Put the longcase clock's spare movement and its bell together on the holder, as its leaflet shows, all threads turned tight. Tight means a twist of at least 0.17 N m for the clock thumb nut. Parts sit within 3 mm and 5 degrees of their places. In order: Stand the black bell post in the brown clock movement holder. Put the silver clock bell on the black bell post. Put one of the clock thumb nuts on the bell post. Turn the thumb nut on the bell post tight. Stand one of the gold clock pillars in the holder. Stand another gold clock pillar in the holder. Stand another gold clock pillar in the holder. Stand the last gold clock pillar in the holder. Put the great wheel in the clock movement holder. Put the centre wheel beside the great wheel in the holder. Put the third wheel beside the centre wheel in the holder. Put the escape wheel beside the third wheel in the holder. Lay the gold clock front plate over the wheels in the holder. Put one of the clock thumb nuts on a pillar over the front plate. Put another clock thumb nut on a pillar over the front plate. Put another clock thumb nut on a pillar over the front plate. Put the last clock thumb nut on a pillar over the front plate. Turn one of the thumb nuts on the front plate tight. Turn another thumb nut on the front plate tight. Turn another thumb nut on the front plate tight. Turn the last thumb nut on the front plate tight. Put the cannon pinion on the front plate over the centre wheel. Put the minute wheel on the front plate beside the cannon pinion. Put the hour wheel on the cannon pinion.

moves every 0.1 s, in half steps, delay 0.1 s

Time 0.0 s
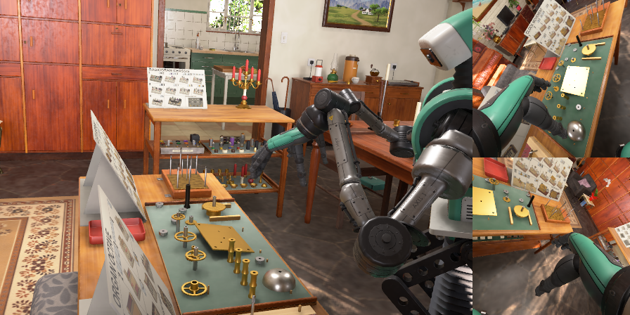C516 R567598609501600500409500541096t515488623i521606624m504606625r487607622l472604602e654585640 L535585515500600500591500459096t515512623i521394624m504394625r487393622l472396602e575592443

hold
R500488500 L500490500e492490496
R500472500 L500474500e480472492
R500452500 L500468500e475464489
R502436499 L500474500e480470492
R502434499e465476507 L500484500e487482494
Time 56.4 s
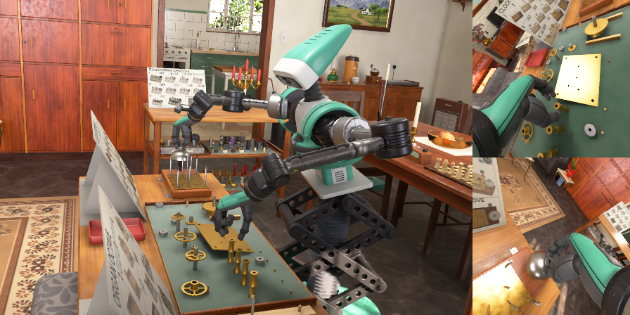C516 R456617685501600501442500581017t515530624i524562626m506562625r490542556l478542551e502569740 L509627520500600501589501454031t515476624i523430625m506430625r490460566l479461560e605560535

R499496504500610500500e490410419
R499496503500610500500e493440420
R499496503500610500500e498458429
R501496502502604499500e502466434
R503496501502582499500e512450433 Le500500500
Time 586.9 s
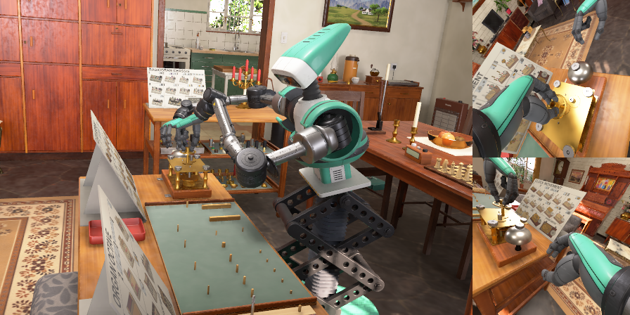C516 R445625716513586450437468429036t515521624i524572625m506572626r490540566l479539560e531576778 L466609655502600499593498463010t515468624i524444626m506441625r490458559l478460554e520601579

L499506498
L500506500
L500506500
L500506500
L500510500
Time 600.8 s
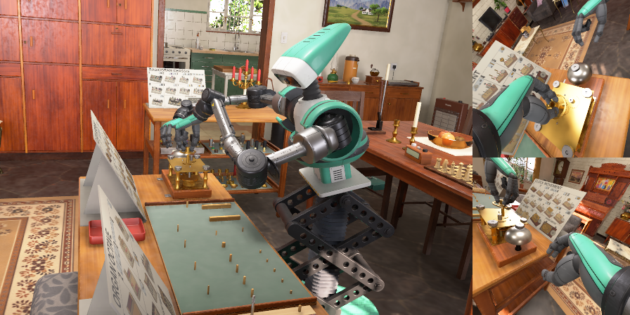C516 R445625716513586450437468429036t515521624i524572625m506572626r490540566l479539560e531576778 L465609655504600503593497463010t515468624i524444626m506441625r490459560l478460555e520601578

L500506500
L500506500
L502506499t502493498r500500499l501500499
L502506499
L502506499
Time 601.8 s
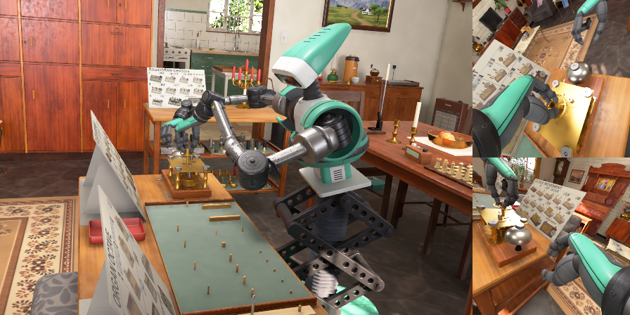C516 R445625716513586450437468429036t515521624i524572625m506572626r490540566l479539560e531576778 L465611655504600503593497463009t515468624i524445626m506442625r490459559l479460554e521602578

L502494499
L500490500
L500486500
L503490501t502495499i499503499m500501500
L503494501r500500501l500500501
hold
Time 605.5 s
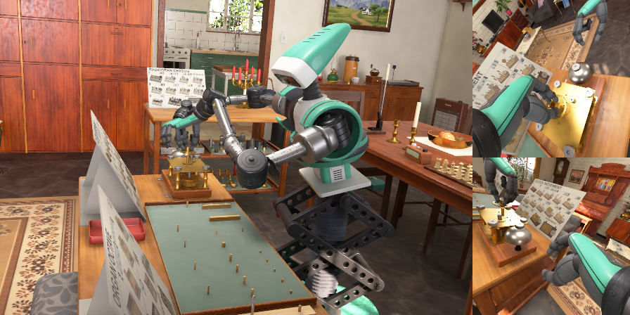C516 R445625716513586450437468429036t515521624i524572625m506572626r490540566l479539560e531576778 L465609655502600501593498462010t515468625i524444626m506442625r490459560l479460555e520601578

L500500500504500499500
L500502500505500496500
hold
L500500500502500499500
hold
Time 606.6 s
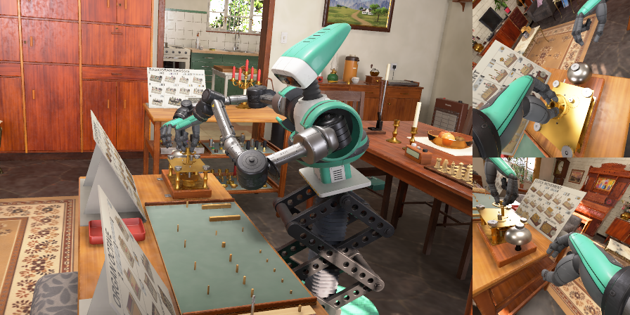C516 R445625716513586450437468429036t515521624i524572625m506572626r490540566l479539560e531576778 L466610655504600503593497463010t515468625i524444626m506442625r490459560l479460555e521602578

L502506499
L500506500
L500504500
L500504500
hold
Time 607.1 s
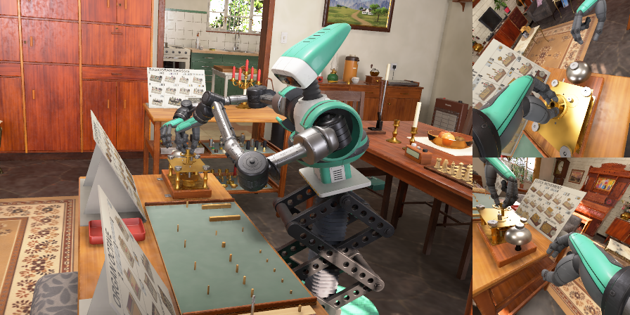C516 R445625716513586450437468429036t515521624i524572625m506572626r490540566l479539560e531576778 L466611655504600503593497462010t515468625i524444626m506442625r490459560l479460555e521603578

hold
L500500500
hold
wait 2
L502514499499500503500
L502528499
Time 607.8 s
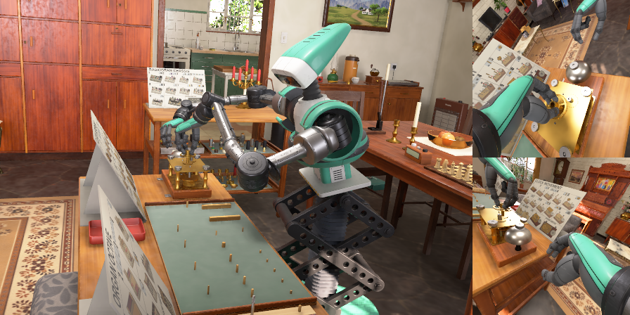C516 R445625716513586450437468429036t515521624i524572625m506572626r490540566l479539560e531576778 L466612655504600503593497462010t515468625i524444626m506442625r490459560l479460555e521603578

L500532500499500503500
L500522500
L500512500
hold
hold
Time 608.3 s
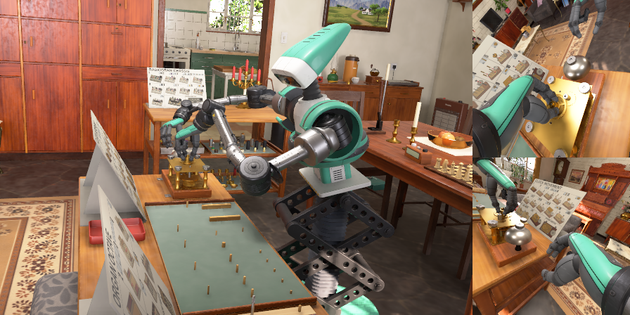C516 R445625716513586450437468429036t515521624i524572625m506572626r490540566l479539560e531576778 L465618655502600502593498462010t515468625i524444626m506442625r490459560l479460555e523606577

hold
L502500499
L502502499t500494498i499503499
hold
hold
R503478501 Lt500497500i500502500m500501500
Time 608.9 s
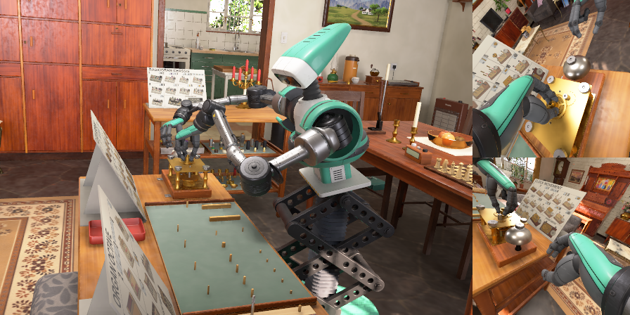C516 R445625716513586450437468429036t515521624i524572625m506572626r490540566l479539560e531576778 L466618655502600502593499462010t514468624i524444626m506441625r490459560l479460555e523606577

R507456502 L500498500t501500500i501500500m500501500
R521432506 L502480499t500501500i500499500m500499500
R533424510 L506458498t500501500i499498500m500498500
R538426513 L519440487t500502500i499497500m500497500e491470492
R535438510 L534436474t500503500i500497500m500497500
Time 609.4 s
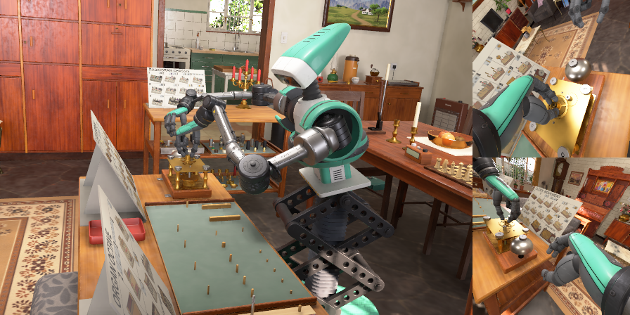C516 R450611718513586450437468429036t515521624i524572625m506572626r490540566l479539560e536574780 L466613655502600502593499462013t514469625i524442626m506440626r490459560l479460555e522605577

R525454506 L548436461t501501500i500494500m500497500r500500502l500500502
R516470505 L557438456499500498500r500501503l500501503
R509486501 L553446457r500502503l500501504e506476467
R503494501 L545454464t500499500i500499500r500501503l500500502e508462460
L534468474l500500502e507462464
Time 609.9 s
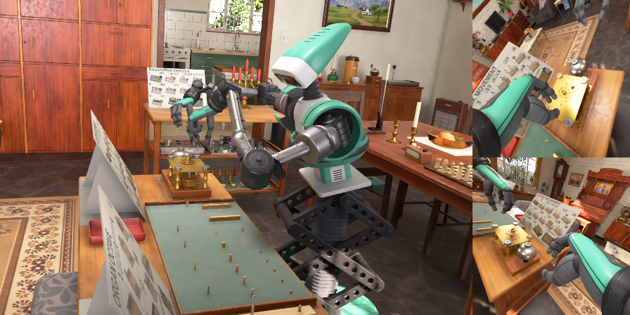C516 R455603719513586450437469429036t515521624i524572625m506572626r490540566l479539560e542573783 L479598645502600502593499463019t515471625i524436626m506436626r490460564l479461558e524599570

L522478484e506468475
L512490492r500500501e505478484
Le503482489
hold
hold
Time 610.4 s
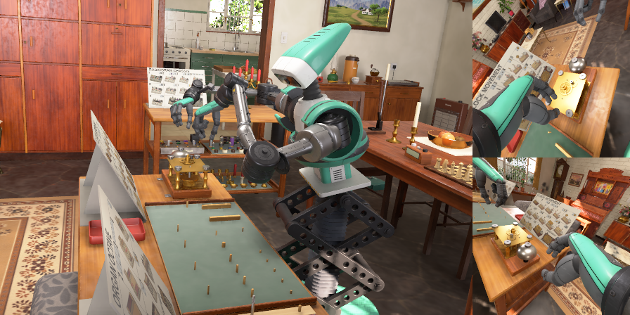C516 R455603720513586450437469429036t515521624i524572625m506572626r490540566l479539560e542573783 L483594642503600502593498463019t515470625i524436626m506436626r490460566l478461560e525591563

hold
hold
hold
hold
hold
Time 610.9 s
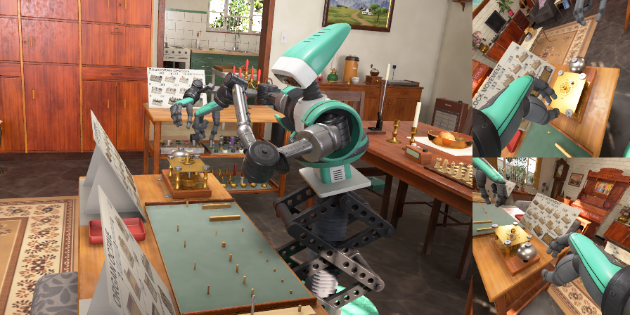C516 R455603720513586450437469429036t515521624i524572625m506572626r490540566l479539560e542573783 L483594642503600502593498463019t515470625i524436626m506436626r490460566l478461560e525591563

hold
hold
hold
hold
hold
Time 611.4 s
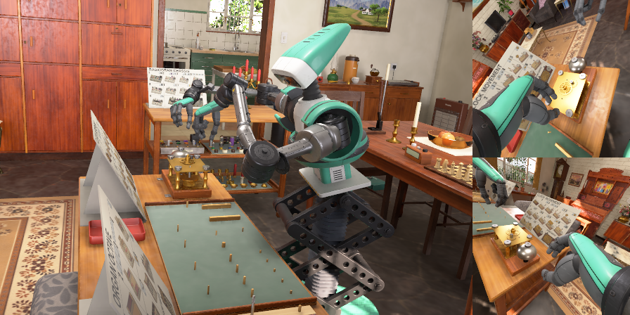C516 R455603720513586450437469429036t515521624i524572625m506572626r490540566l479539560e542573783 L483594642503600502593498463019t515470625i524436626m506436626r490460566l478461560e525591563

done
